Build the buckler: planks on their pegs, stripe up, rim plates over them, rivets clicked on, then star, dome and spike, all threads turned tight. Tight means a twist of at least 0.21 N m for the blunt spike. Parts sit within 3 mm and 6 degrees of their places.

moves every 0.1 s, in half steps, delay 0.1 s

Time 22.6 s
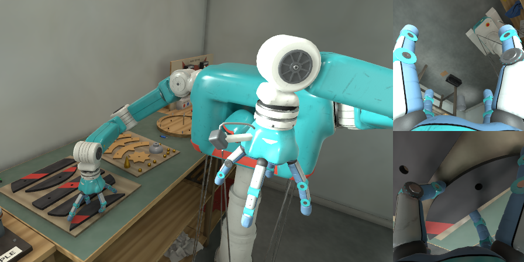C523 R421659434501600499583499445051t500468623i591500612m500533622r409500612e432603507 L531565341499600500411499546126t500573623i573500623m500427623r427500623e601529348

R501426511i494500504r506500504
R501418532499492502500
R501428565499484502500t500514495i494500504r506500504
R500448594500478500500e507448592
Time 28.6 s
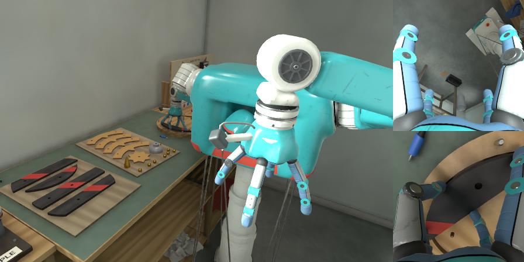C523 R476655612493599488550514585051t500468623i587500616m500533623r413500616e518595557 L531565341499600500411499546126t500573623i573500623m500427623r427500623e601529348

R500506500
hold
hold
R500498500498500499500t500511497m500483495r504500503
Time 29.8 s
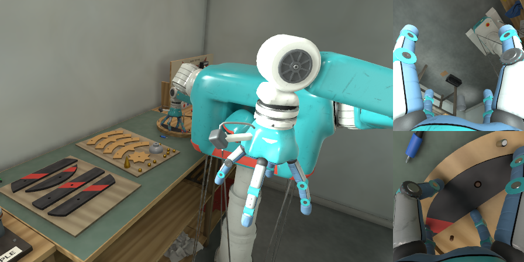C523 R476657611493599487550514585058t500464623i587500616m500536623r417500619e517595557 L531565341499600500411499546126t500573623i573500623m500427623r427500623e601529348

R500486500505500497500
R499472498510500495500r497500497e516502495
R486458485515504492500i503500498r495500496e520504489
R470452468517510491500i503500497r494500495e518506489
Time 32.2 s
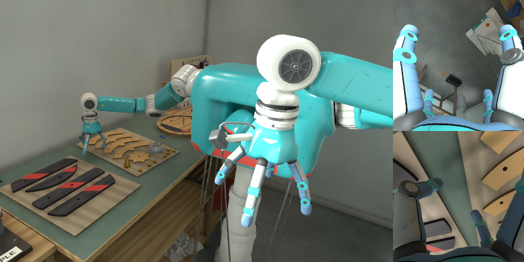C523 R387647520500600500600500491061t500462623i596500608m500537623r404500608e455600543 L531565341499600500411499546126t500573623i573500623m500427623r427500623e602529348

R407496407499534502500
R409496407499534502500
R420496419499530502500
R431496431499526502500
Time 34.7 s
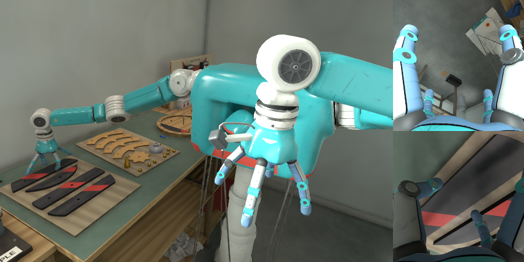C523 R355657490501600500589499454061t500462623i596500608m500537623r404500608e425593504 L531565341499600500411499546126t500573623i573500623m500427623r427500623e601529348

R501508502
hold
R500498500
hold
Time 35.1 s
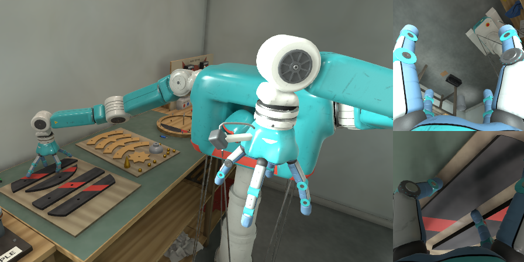C523 R355659490501600500589500454061t500462623i596500608m500537623r404500608e425593503 L531565341499600500411499546126t500573623i573500623m500427623r427500623e601529348

hold
hold
R501500502
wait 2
R500498500
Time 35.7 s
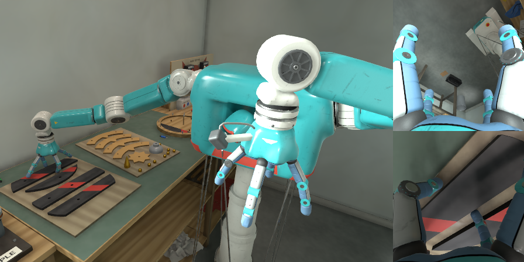C523 R355660490501600500589500454061t500462623i596500608m500537623r404500608e425593503 L531565341499600500411499546126t500573623i573500623m500427623r427500623e601529348

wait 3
R501500502
hold
hold
Rt500505500m500495500
R500500500
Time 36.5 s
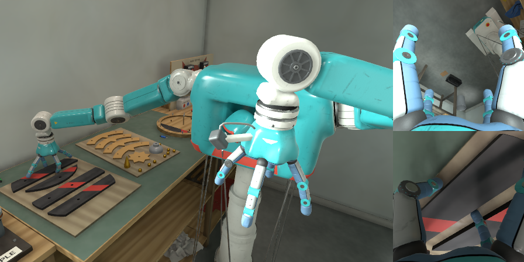C523 R355660490501600500589500454061t500462623i596500608m500537623r404500608e425593503 L531565341499600500411499546126t500573623i573500623m500427623r427500623e601529348

Rt500505500
Rt500505500m500495500
Rt500502500m500497500
Rt500507498i499500501m500489498r503500503
Rt500512496i497500503m500481494r505500504
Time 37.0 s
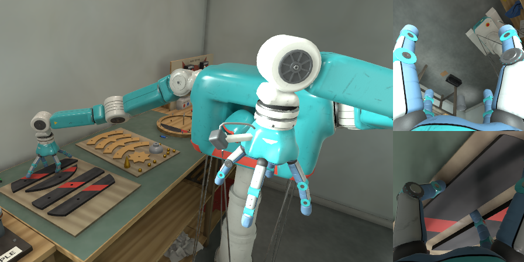C523 R355660490501600500589499454054t500467624i596500608m500535623r404500608e425593503 L531565341499600500411499546126t500573623i573500623m500427623r427500623e601529348

Rt500514495i495500504m500478493r505500504
R501492502t500514495i495500504m500478493r505500504
R501478502t500514495i495500504r505500504e503504505
R501452502i495500504r505500504
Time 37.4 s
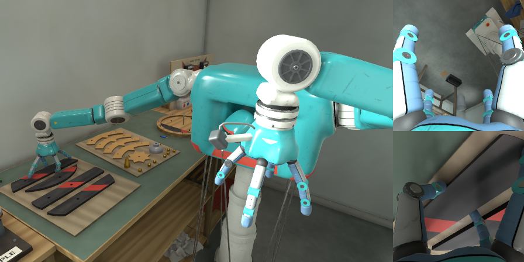C523 R355660490501600500589499454051t500468623i592500612m500533623r409500612e425593503 L531565341499600500411499546126t500573623i573500623m500427623r427500623e601529348

R506426506500498500500i494500504r506500504
R522416524499492502500r506500504
R544424547498484501500i494500504r506500504
R564448570498476499500e551512601
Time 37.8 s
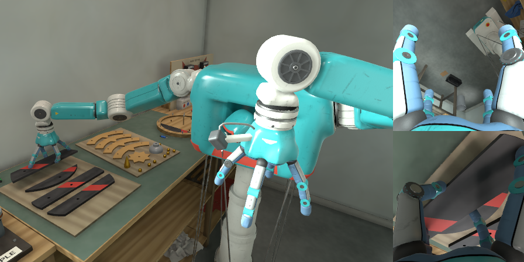C523 R357647492500600500590500456051t500468623i588500615m500533623r413500616e427592511 L531566341499600500411499546126t500573623i573500623m500427623r427500623e601529348

R575474584498472501500e565518602
R583492592498470501500e578516601
R587496598498468501500e585508599
R588498600498468499500i494500504e591504591
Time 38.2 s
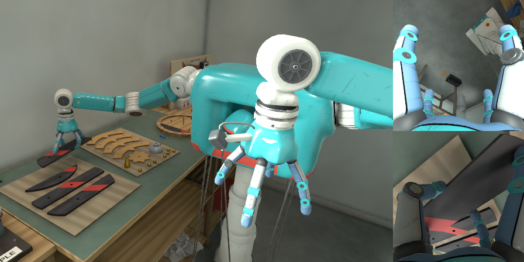C523 R372640509499600498596501474051t500468623i587500615m500533623r414500617e441595533 L531565341499600500411499546126t500573623i573500623m500427623r427500623e601529348

R588500600498468499500
R587498600498468501500
R587498600499468502500
R588498600499468502500e601484554
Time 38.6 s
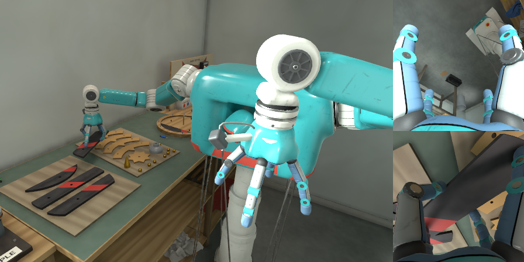C523 R391640531498600496600502497051t500468623i587500616m500533623r414500617e461595552 L531565341499600500411499546126t500573623i573500623m500427623r427500623e601529348

R588498600498468501500e602484544
R588500600498468501500e600478537
R588498602499468502500e596478529
R588498602499468502500e590494513
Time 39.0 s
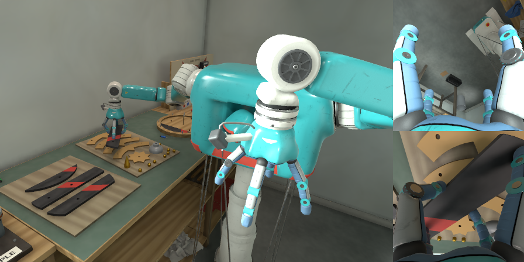C523 R410640552497600495598504521051t500468623i587500616m500533623r414500617e483590562 L531565341499600500411499546126t500573623i573500623m500427623r427500623e601529348

R587498600498468501500e582508500
R587498600499468502500e573506495
R588498602499468502500e564508490
R588498602499468504500e554498494
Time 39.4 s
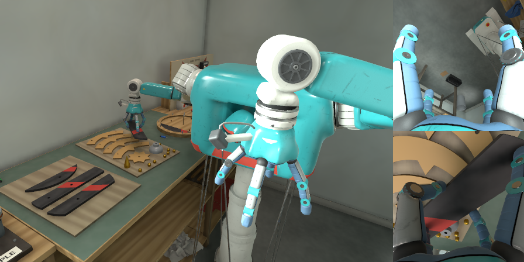C523 R429640574497600493590506543051t500468623i587500616m500533623r414500617e501590563 L531565341499600500411499546126t500573623i573500623m500427623r427500623e601529348

R587498600499468504500e544498495
R588498602499468502500e534490498
R587498600499466502500e521490500
R586496602501466504500e513484506
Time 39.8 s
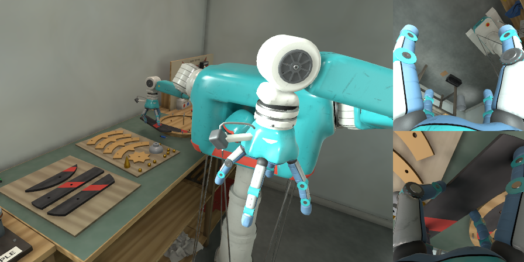C523 R448640596496599491577509563051t500468623i587500616m500533623r414500617e511589562 L531565341499600500411499546126t500573623i573500623m500427623r427500623e601529348

R587498600501468504500e503476511
R582496594501470502500e485478514
R572496585499472502500e472472516
R557512566499478502500
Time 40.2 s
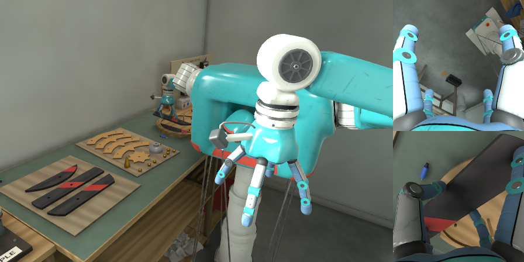C523 R467639617495599490561511579051t500468623i587500616m500533623r414500617e511585564 L531565342499600500411499546126t500573623i573500623m500427623r427500623e601529348

R541528550501484502500
R526540531500490500500
R510538514
R503526503
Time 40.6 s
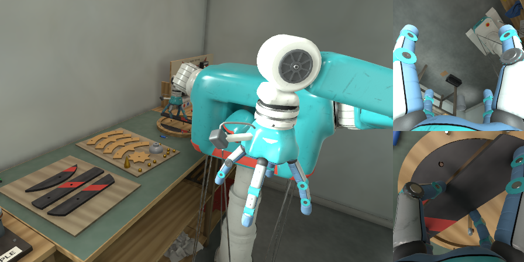C523 R476645628494599488550513586051t500468623i587500616m500533623r414500617e503581567 L531565342499600500411499546126t500573623i573500623m500427623r427500623e601529348

R501510498
R500500500502500501500
R502498501
hold
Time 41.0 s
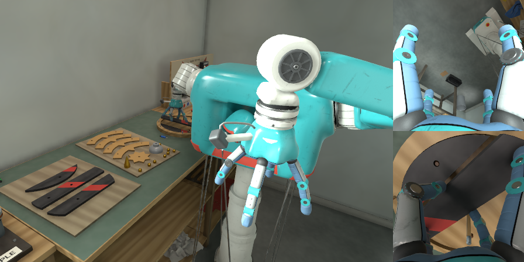C523 R477649628495599488549513586051t500468623i587500616m500533623r414500617e501581567 L531565341499600500411499546126t500573623i573500623m500427623r427500623e601529348

hold
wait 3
R498496499
hold
hold
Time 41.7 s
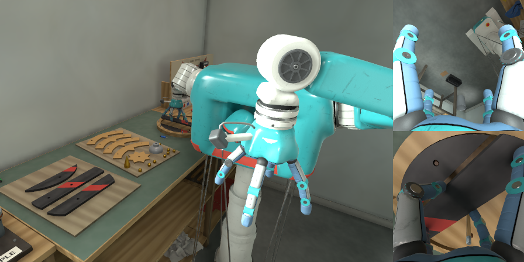C523 R477649628494599489549513586051t500468623i587500616m500533623r414500617e501582567 L531565342499600500411499546126t500573623i573500623m500427623r427500623e601529348

hold
R500500500
R500506500
R498508499498498499500
R498508499
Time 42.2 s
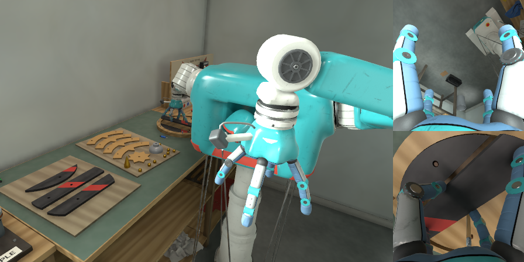C523 R477650628495599489549513586051t500468623i587500616m500533623r414500617e501582567 L531565342499600500411499546126t500573623i573500623m500427623r427500623e601529348

R500510500
R501510498
R500508500
R500510500499500502500
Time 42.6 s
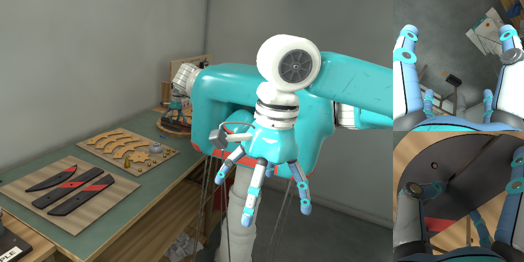C523 R476652628495599488549513586051t500468623i587500616m500533623r414500617e498582567 L531565342499600500411499546126t500573623i573500623m500427623r427500623e601529348

R500510500
R500510500
R500508500
R500508500
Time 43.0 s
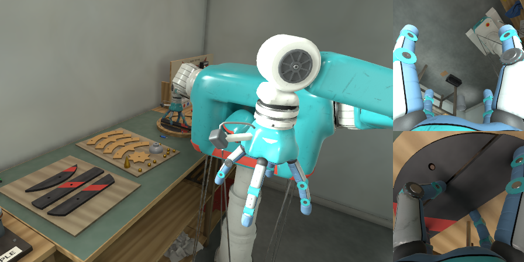C523 R476655628494599487549514586051t500468623i587500616m500533623r414500617e496582567 L531565342499600500411499546126t500573623i573500623m500427623r427500623e601529348

R502508501
R500508500
hold
hold
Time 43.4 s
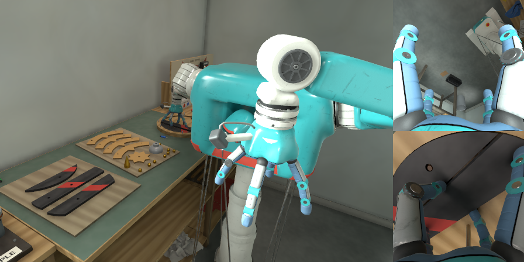C523 R476657628494599488549514586051t500468623i587500616m500533623r414500617e492582567 L531565342499600500411499546126t500573623i573500623m500427623r427500623e601529348

hold
Rt500509498i496500502m500486496r503500502
Rt500502499i499500501m500496499r501500500
Rt500499500i501500500m500501500r501500500
Rt500498500i500500501m500502500r501500500
Rt500497500i501500500m500503500r499500500
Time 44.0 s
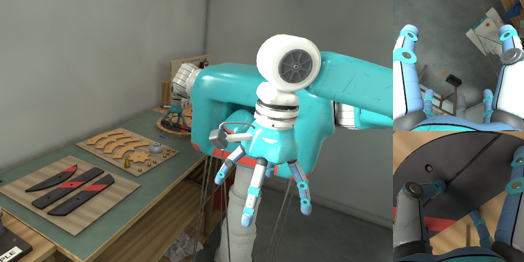C523 R476657628494599488549514586054t500467623i587500616m500534623r414500617e492582567 L531565342499600500411499546126t500573623i573500623m500427623r427500623e601529348

Rt500496500m500503500r499500500
Ri503500497r495500497
Ri504500497r494500495
R500494500501500498500i504500497
